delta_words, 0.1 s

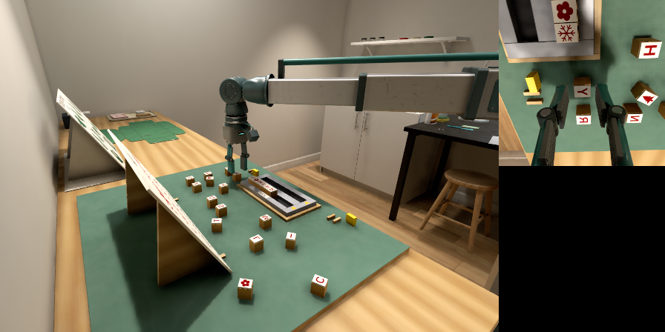R -39 309 751, 0 100 0, -83 0 -55, 32. Base. Camera 370, 0 38 93, 100 1 0

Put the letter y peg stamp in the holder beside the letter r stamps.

R down 7 tipaway 0 B500500500
